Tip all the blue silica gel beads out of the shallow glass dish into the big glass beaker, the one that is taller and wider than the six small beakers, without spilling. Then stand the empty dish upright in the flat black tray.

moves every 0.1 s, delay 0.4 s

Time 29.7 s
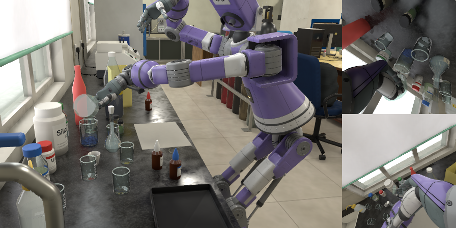C519 R482509567497557418409532525096t515488623i521606624m504606625r487607622e506521659 L432585529477503403572433482000t518459623i520446626m505451623r487452621e510552521

L499491493510499498500
L499487489514498497500
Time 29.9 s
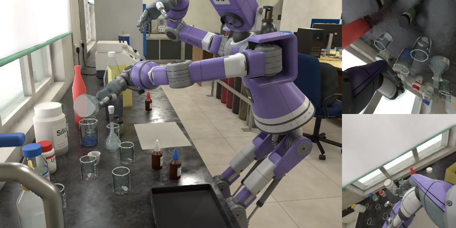C519 R482509567497557418409532525096t515488623i521606624m504606625r487607622e506521659 L433585529478502403573434482000t518459623i520446626m505451623r487452621e510553522

L499484487517498497500
L498482486518498497500
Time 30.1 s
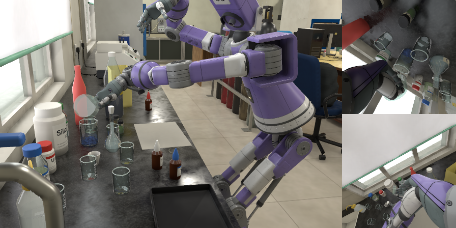C519 R482509567497557418409532525096t515488623i521606624m504606625r487607622e506521659 L432585529478504403572433481000t518459623i520446626m505451623r487452621e510552521

L499484485518498496500
L501486483518497498500
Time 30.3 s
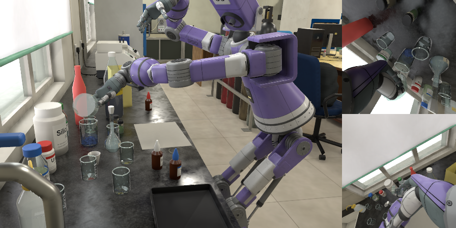C519 R482509567497557418409532525096t515488623i521606624m504606625r487607622e506521659 L432583528479512403571434476000t518459623i520446626m505451623r487452621e510551519

L503487480518496500500
L508491476518494502500
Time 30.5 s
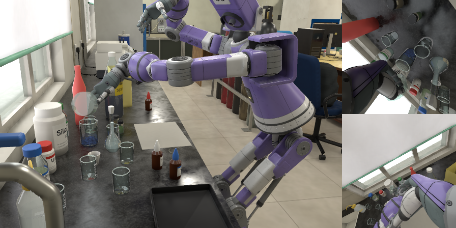C519 R482509567497557418409532525096t515488623i521606624m504606625r487607622e506521659 L432580525481525405570436469000t518459623i520446626m505451623r487452621e510549514

L512496474517492505500
L515500471515491507500
